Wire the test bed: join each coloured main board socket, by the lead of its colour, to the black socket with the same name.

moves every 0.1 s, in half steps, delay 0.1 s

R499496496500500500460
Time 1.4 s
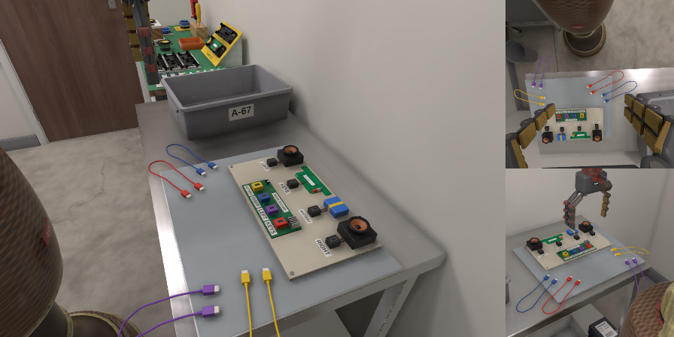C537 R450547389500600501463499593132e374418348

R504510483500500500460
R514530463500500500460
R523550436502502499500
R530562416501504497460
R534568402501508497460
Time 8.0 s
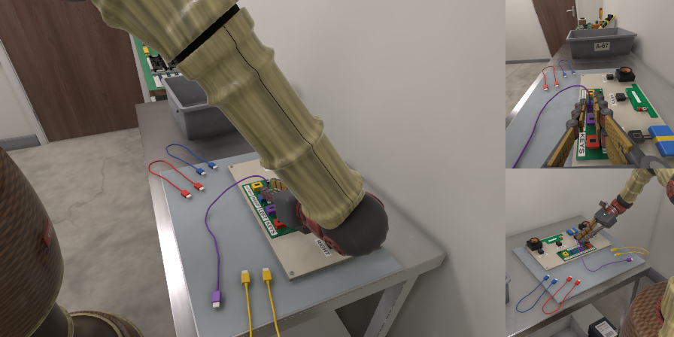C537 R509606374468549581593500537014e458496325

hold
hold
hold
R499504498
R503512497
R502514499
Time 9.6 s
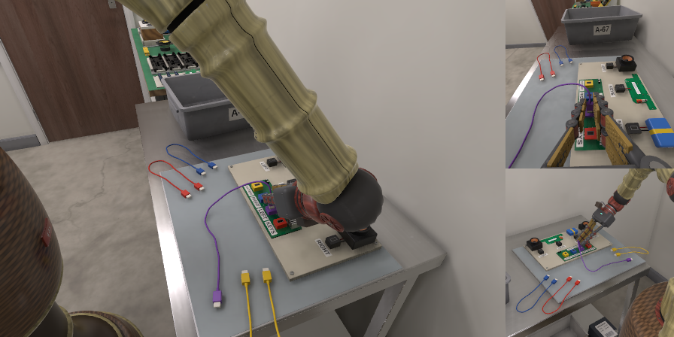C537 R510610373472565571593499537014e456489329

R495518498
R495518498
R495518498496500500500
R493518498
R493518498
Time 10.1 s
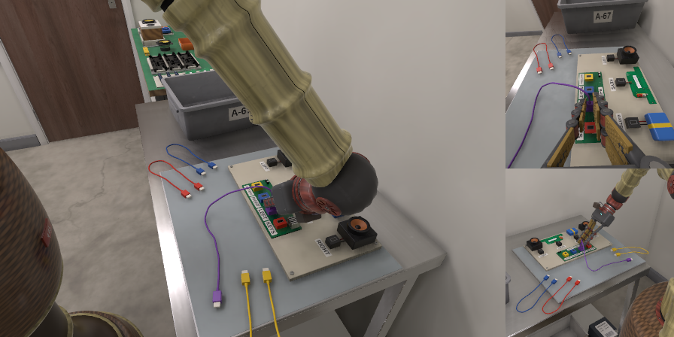C537 R510611372474571566593499537014e456487330

R494520500
hold
R492522501
hold
hold
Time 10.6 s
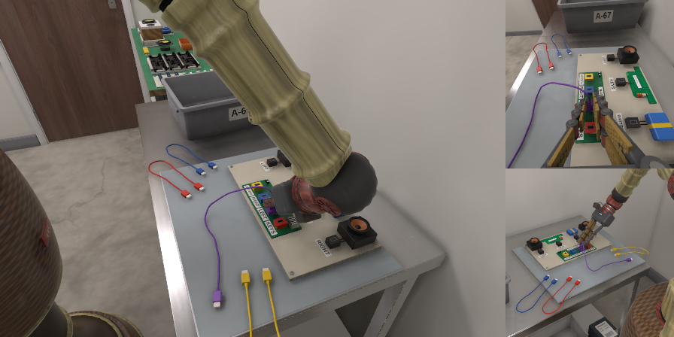C537 R510611372474571566593499537014e456487330

R494508502496500500510
R496498501496500500508
R496496501
hold
hold
R496496500
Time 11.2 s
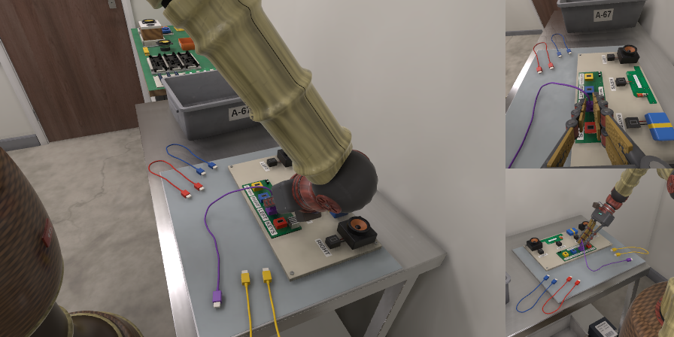C537 R510611372474571565593500537016e455486331

hold
hold
R498496501
hold
hold
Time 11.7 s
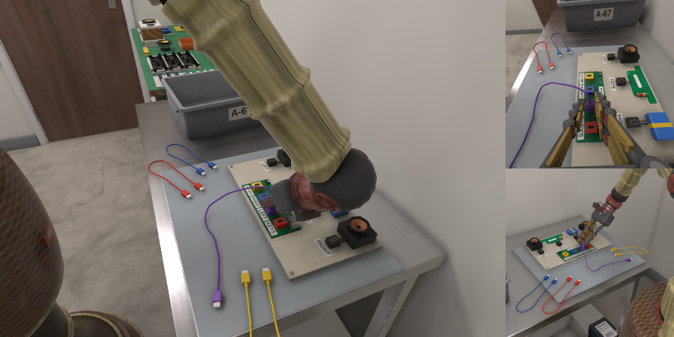C537 R510611372474572565593500537022e455485331

hold
hold
R496496501
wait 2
R500474483
R501452463500500500507
R496434439495504498500
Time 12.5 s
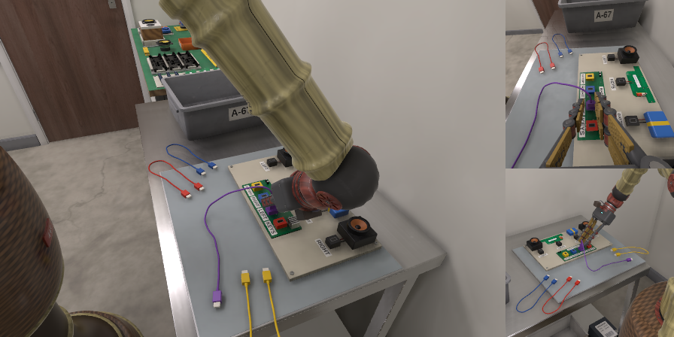C537 R511608370475572564593500537022e454484330

R483432427487508494500
R470436421473514491500
R458450424462518489500
R451466431455522489500
R450480435453524490500
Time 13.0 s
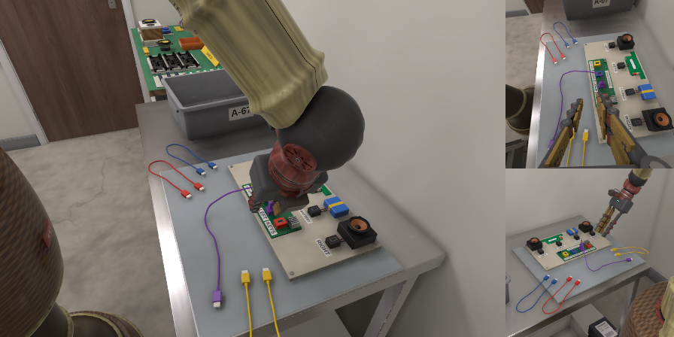C537 R504593350487586550597499525029e441462325

R449494438450524493500
R448504442448524494500
R448520447449524496500
R449534451452522497500
R457550459461518500500
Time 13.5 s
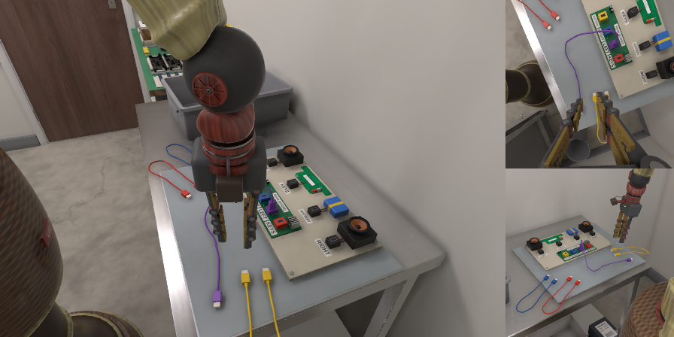C537 R490596334500600510600500502029e425445331

R466562468472514500500
R478564481
R486554492494502500500
R492530496
R496508500
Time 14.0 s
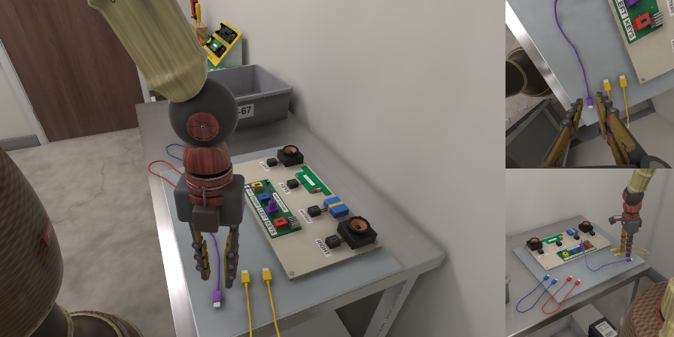C537 R484611327499600493600500493029e430451334

hold
hold
R496506501500492500500
R496514500500486500500
R496518500500484500500
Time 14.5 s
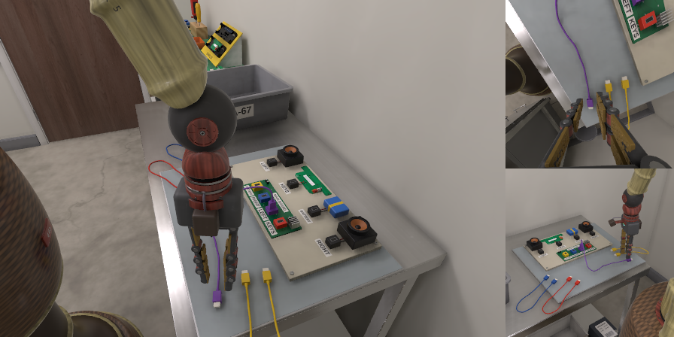C537 R483613327500600492600500497029e431452334

R497518499500484500500
R496520500500490500500
R497520499500496500471
R498516501
R498510501
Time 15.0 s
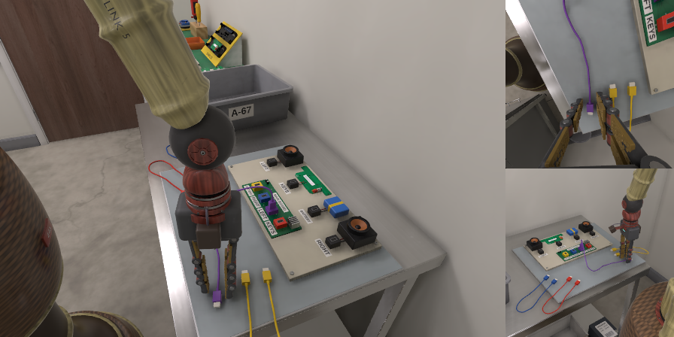C537 R483619327500600492600501507029e434456334

R498504501
hold
R496498501
hold
hold
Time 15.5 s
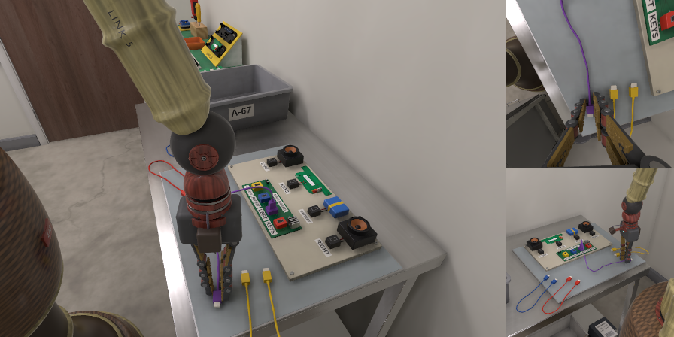C537 R483620327500600493600500506015e435457334

hold
R501470515
R508444531
R515424556506498500500
R518422577515496501500
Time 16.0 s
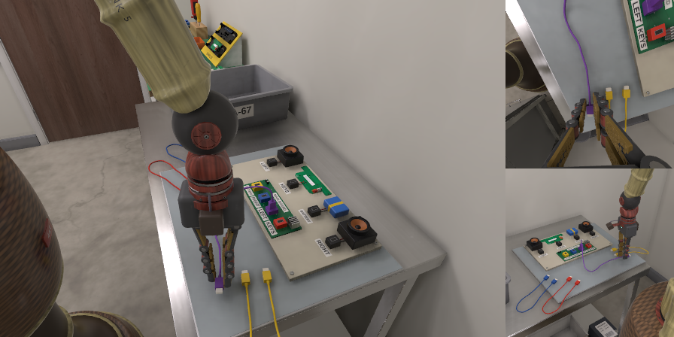C537 R485613332500600493600500507014e432454336

R526428591527494503500
R529438600534490506500
R532452608541488506500
R533462611545488507500
R533470610548488508500
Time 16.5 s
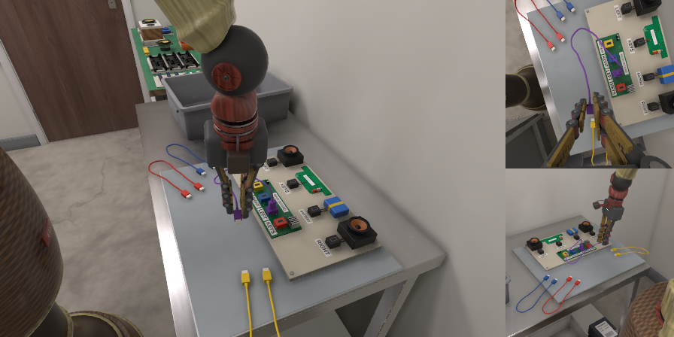C537 R492597358496598519599501515014e428447340

R535476609548488508500
R533486611548490508500
R533492611547490510500
R533498610547488510500
R533504610547488512500
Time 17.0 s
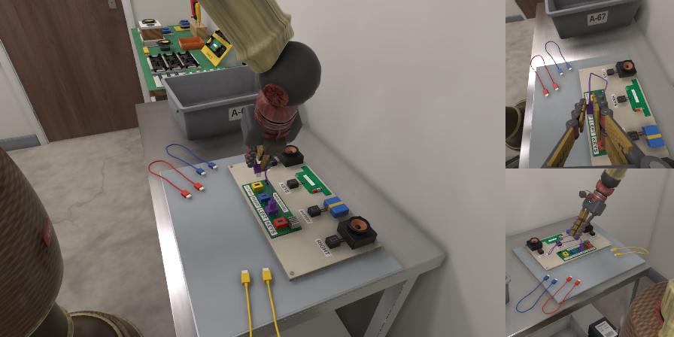C537 R502593387484582556597501526014e438458343

R533512610545490513500
R532520608544490514500
R527528599538492511500
R523536585531494510500
R515540563519498506500
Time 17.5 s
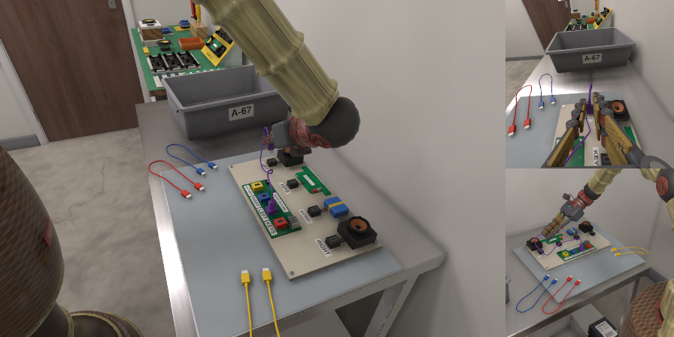C537 R511598415469554578593501537014e454485349

R508540540
R502524516
R500508504
R497500499
hold
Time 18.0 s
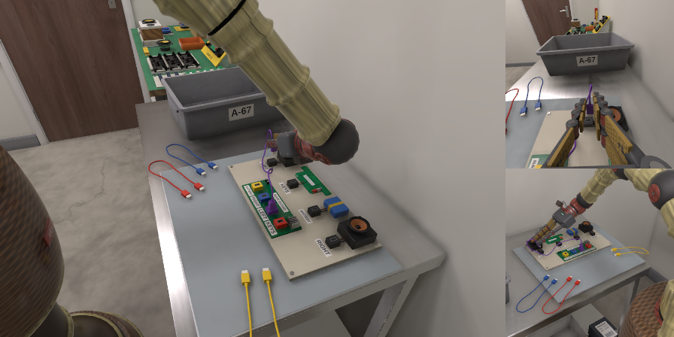C537 R513605422468549581593500537014e458499353

hold
hold
hold
R499498498
hold
hold
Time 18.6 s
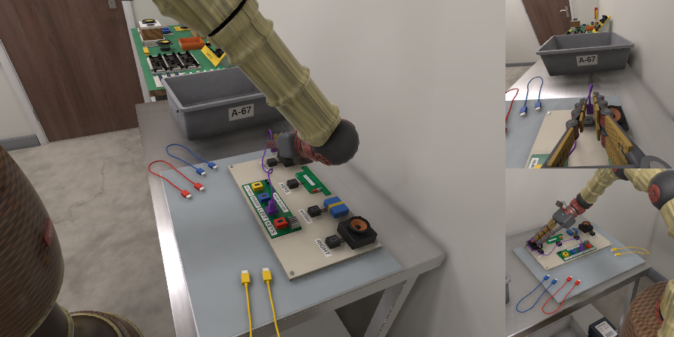C537 R513605422468549581593500537014e459499353

hold
R491506499
R485514499501498497500
R487516499
R496512500500500500500
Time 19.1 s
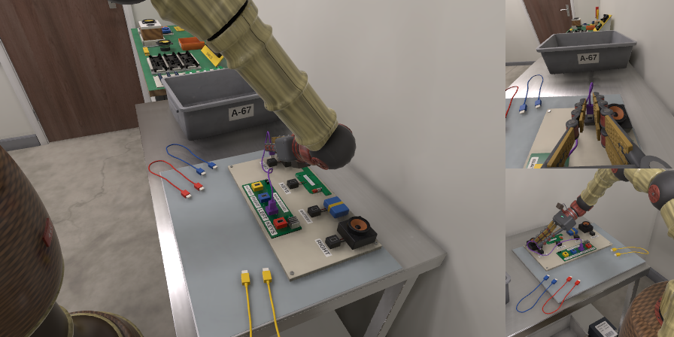C537 R511608422467549581593499538014e459500353

R497508499
R497504499
R499502496494500496500
R499502492487500494500
R501504491478500491500
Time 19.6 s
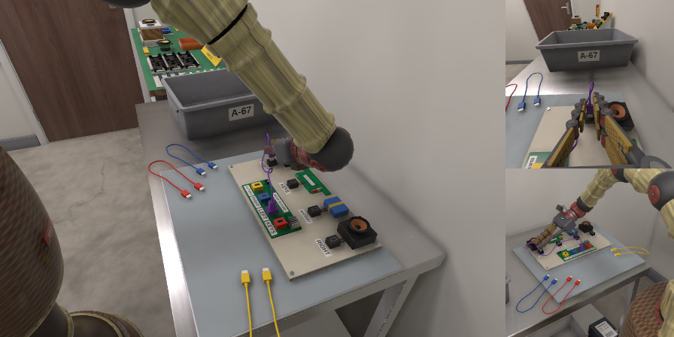C537 R511609422468551580593499538014e459501354

R502504489471500490500
R502506489467500487500
R502508489472500487500
R501514491480500493500
R501518491
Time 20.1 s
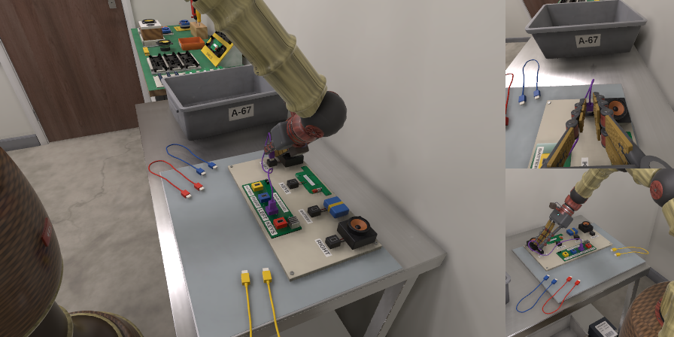C537 R511609421473570566593499538014e455490358

R498522490
R496526491
R495524493
R496522495
R495516498
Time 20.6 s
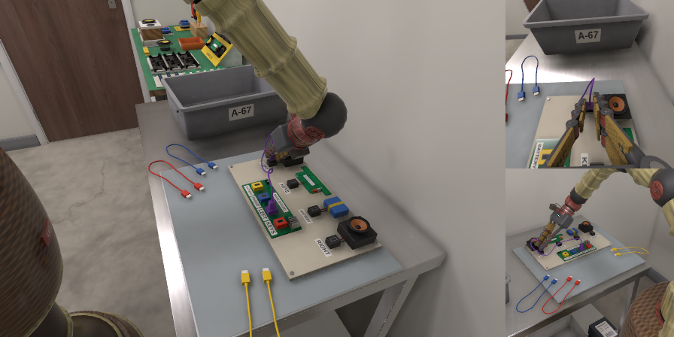C537 R512611420473571566592499538014e455491358

R495518498
hold
hold
R496506500496502500510
R497496499496502500508
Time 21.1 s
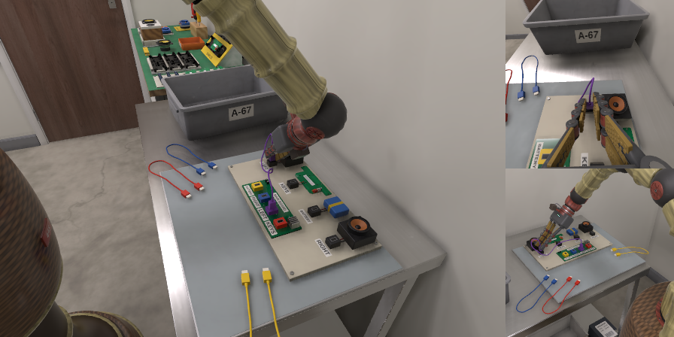C537 R512611420474571566592499538014e455491358

R497494499497500499500
hold
hold
hold
hold
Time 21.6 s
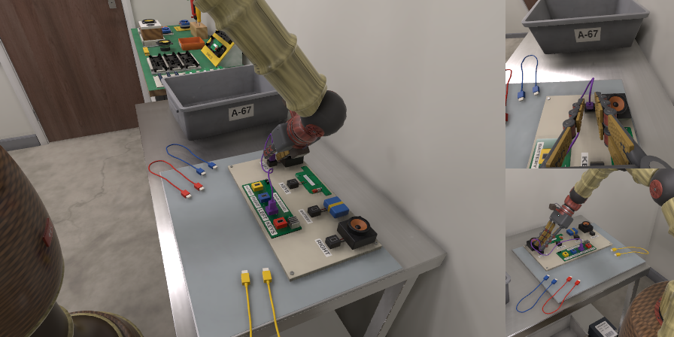C537 R512611420474572565593500538022e454489358

hold
hold
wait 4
R506472481
R511444462500500500507
R514414446497498499500
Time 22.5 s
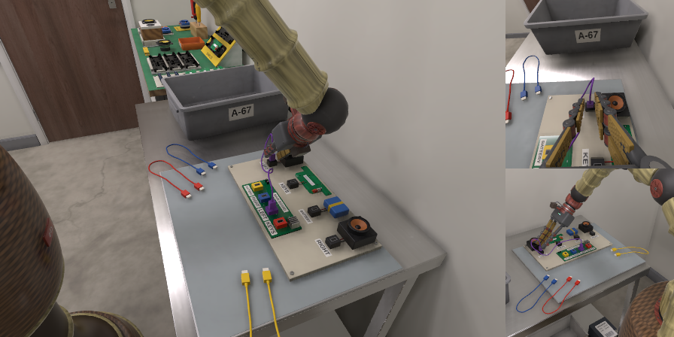C537 R513608418474572565593500538022e454488358

R508400441492496496500
R497388446482490492500
R477390455472484487500
R454402468463480482500
R436420477458476479500
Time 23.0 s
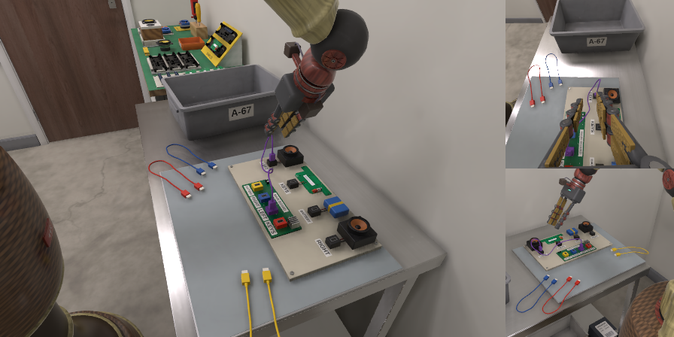C537 R511582404476583551589498545029e445466352

R418444486457474476500
R405466493458474473500
R394494497460476474500
R390518498465478475500
R391546500470480477500
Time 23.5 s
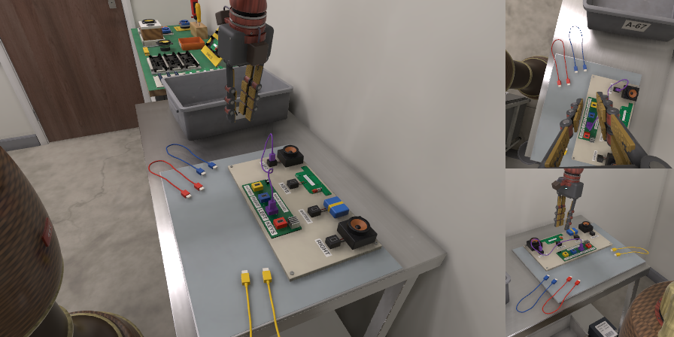C537 R487573401491599513578499563029e419441361

R401566503475482479500
R413586503482488486500
R426598502489492489500
R446602499
R463596499499498498500
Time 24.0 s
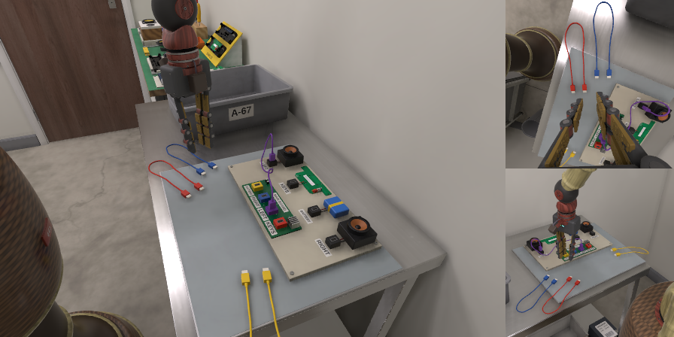C537 R464595402506600495570500572029e408440371

R480580499
R491560499
R497530497
hold
hold
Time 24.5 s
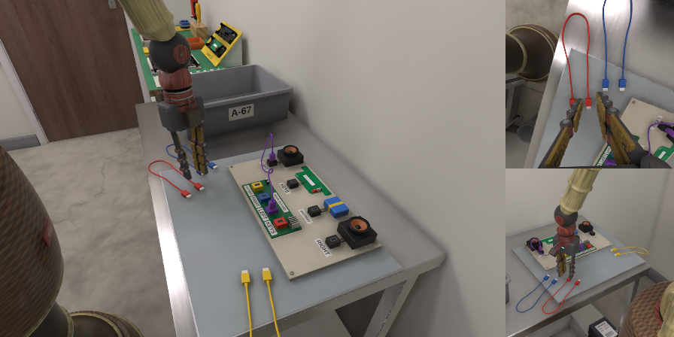C537 R461612402506600494569500572029e415450378

hold
hold
hold
R501498497
hold
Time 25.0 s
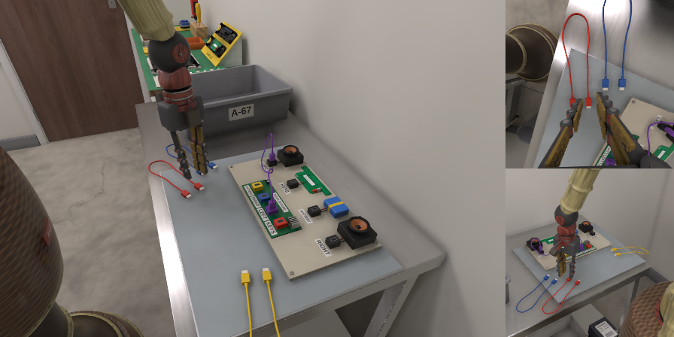C537 R461612402506600495569500572029e415450377

hold
hold
R499506496501500502495
R499514496
R499518496
R497516497
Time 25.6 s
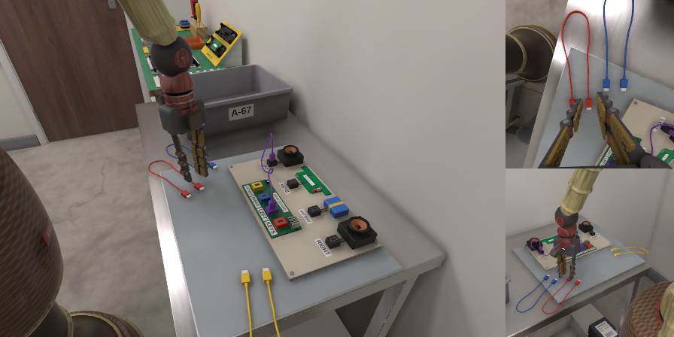C537 R461614401505600495569500572029e416452378

R497512499
R499508498
R499508498
R499512496500500500476
R497514497
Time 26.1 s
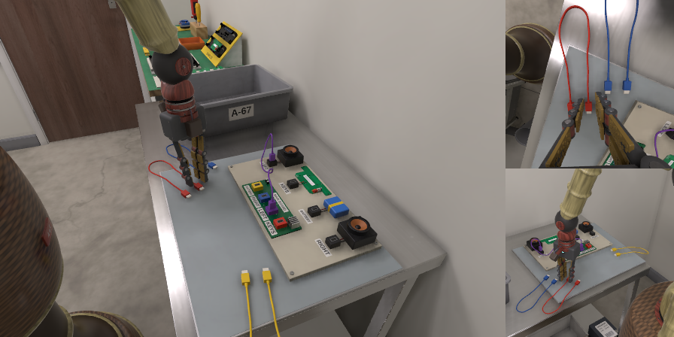C537 R461618401505600495569500572023e418455379

R497510499
R499504498
hold
hold
R506472493
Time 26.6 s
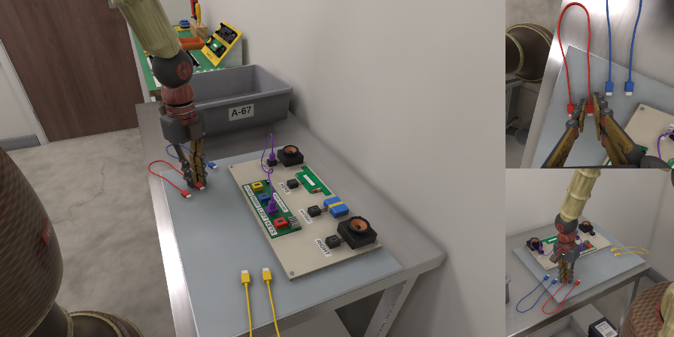C537 R460620401505600494569500572014e419456380

R515440488
R528410479506504504500
R539398466511508511500
R556402455519510521500
R566416449528514528500
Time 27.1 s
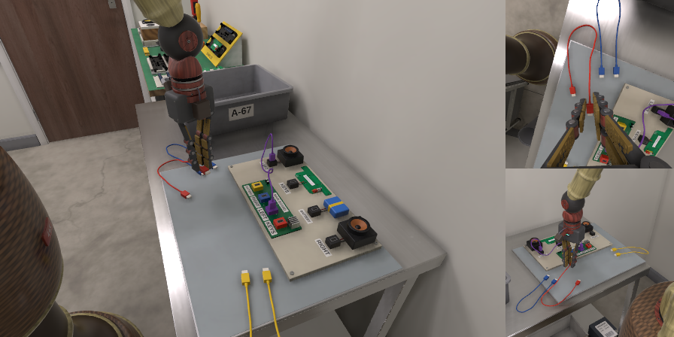C537 R467601396500600500572500570014e415446371

R572436447534518532500
R573450445539518535500
R573466445542518533500
R573478443545520530500
R570492442545522530500
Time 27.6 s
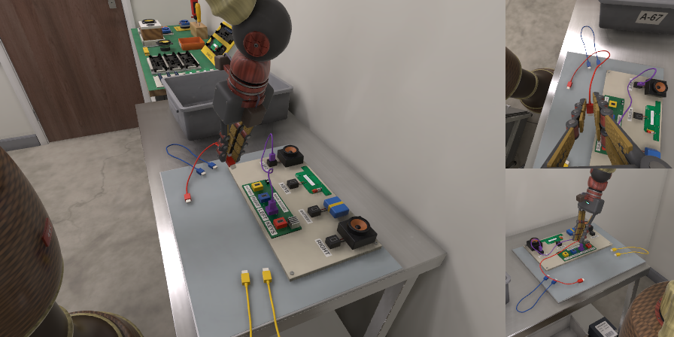C537 R487587383474590535582501558014e429449350

R571502444547522527500
R569520444548520527500
R566534448548520525500
R558552455541518519500
R546564463530514512500
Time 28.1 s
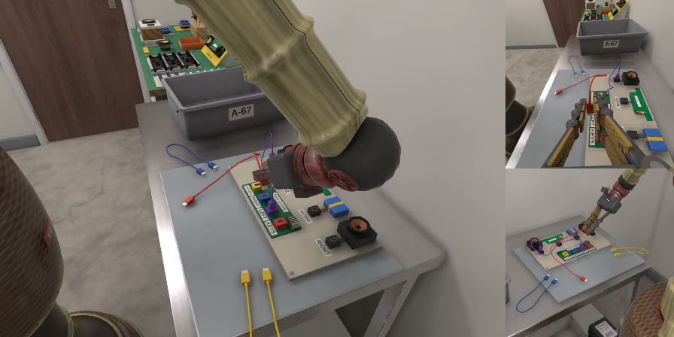C537 R507592368465559573591500542014e451476327

R528566479517510506500
R512558491
R502532499
R498510501
hold
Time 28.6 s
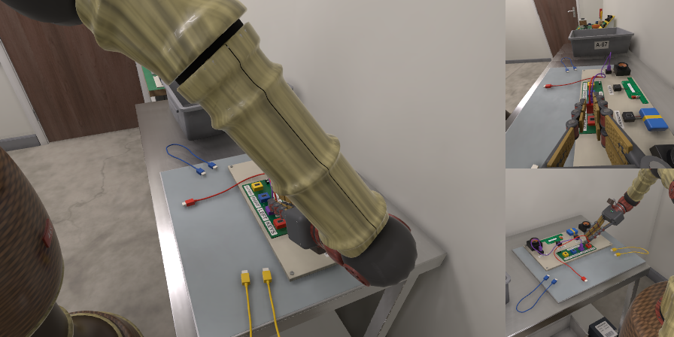C537 R513605364468549581593500537014e458499319

hold
hold
hold
R496496501
R495496504
hold
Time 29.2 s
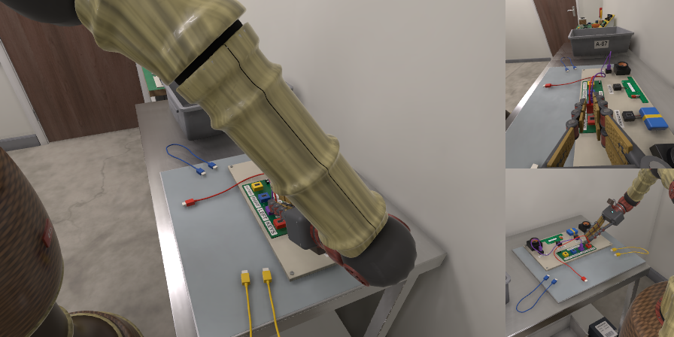C537 R513605363468549581593500537014e458499319

hold
hold
R503506501
R507514502
R505516502
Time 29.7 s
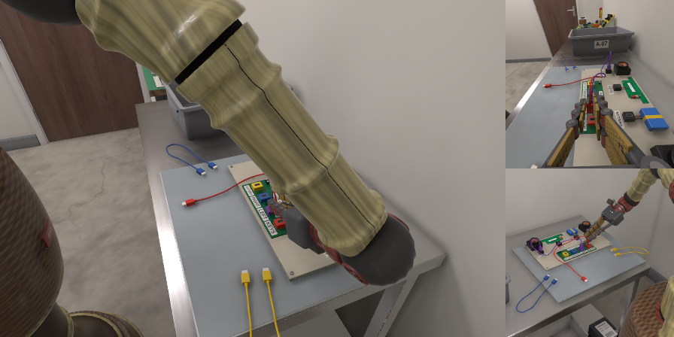C537 R513606364468549581593500537014e459500320

R501510502
R496506501
R496504501
R497504497493500498500
R500502494485500495500
